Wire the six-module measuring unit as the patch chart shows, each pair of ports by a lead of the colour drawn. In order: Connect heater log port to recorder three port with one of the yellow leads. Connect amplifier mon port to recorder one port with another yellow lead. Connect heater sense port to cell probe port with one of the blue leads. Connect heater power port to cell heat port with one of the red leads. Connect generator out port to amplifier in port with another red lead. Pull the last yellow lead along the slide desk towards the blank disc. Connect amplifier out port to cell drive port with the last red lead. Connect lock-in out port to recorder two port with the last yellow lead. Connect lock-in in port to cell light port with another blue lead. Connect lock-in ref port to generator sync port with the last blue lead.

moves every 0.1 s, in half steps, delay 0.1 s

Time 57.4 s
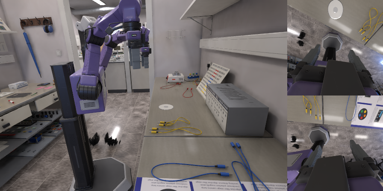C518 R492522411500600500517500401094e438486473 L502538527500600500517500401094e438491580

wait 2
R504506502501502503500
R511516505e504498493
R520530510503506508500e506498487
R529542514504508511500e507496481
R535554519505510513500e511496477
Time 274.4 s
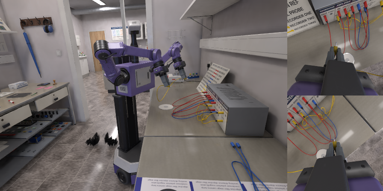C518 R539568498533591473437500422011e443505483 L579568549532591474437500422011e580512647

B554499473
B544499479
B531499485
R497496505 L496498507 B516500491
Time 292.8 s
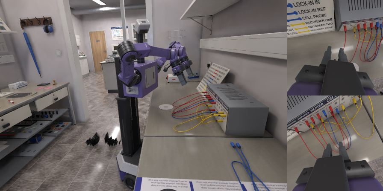C518 R569568512539591484461500408026e484508466 L594568572539590484461500408026e570511664

L499500502 B480498582
B479498586
B478498588
B478498589
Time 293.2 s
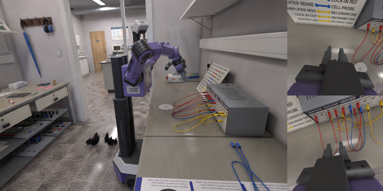C518 R575568536542591494484500401026e504508472 L585568601542590493484500401026e541511685

B477498591
R500500500 B477498593
B477498593
B477498593
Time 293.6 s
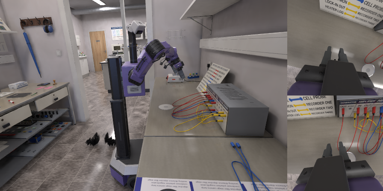C518 R575568564542591504509500400026e522508484 L569568629542590504509500400026e504511699

B477498592
B477498591
B478498589
B478498587
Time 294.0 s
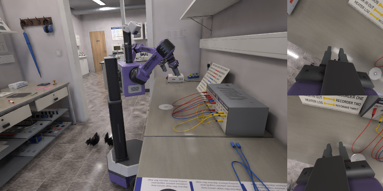C518 R569568588540591513531500405026e534508496 L549568650540590513531500405026e475511704

B479498584
B480498581
B481498577
B482498572
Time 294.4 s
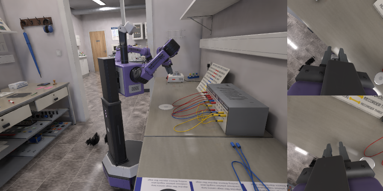C518 R556568613535591523555500416026e547508518 L520568668536590524555500416026e430511699

R501500498 B483498567
B484498562
B485498557
L501500498 B487499551
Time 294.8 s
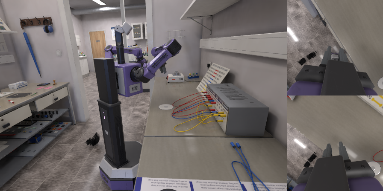C518 R543568628530591529569500428026e552508533 L498568675531590530569500428026e403511690

B489499545
R503500499 L503500499 B490499539
R503500499 B491499534
B493499527
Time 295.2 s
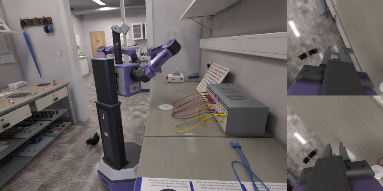C518 R533568636527591533577500436026e553508542 L483568678527590533577500436026e388511681

B495499520
L503500499 B497499513
R503500499 B499499507
B496499499
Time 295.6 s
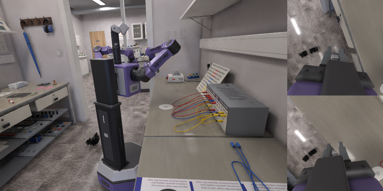C518 R530568639525591534580500439026e553508545 L478568678526590534579500439026e383511678

B489499489
B478500477
L498496495 B467500463
R497498492 L499496493 B457501452
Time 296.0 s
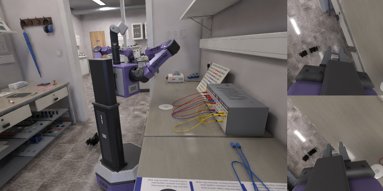C518 R528568629526591532577500436026e547508535 L478568671527591533577500436026e382511674

R499498493 B449502443
R500498496501502498500 B442503434
R499498497 B436504429
B431505425
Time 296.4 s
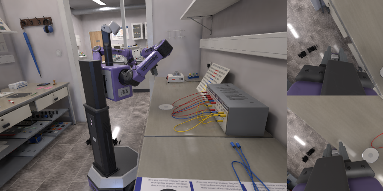C518 R523568602531591529568500426026e532508510 L479568649531591529568500426026e384511667

R496498498500500500500 L499498497 B428506423
B426506422
R498500499 L500500500 B426507423
B428506426
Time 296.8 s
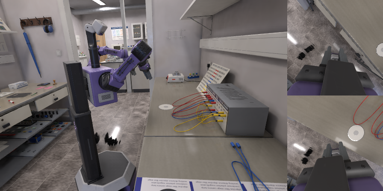C518 R507568561536591522551500414026e499508471 L474568617536590522551501414026e386511655

B431506431
B436505438
R500500504 B442505443
B450504452
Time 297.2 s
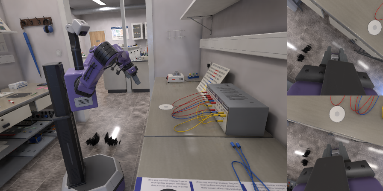C518 R483568524540591513531500405026e449508435 L463568586540590514531501405026e384511641

L501502503 B458503461
B467503472
R505502504 L502502505 B477502481
B488502492
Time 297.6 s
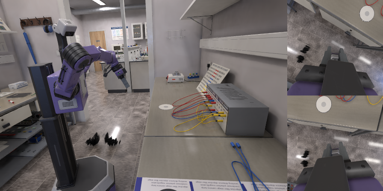C518 R468568510542590509521500402026e426508424 L454568573542590510522501402026e382511635

R505502504 B499502498
B510502497
L504502502 B520502492
B530501486
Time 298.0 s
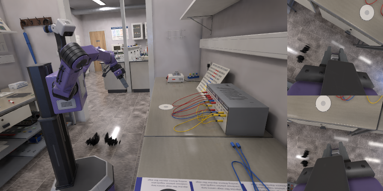C518 R471568512541591510522500403026e430508425 L456568575542590510523500403026e383511636

B538501480
B547500477
B554499476
B561499474
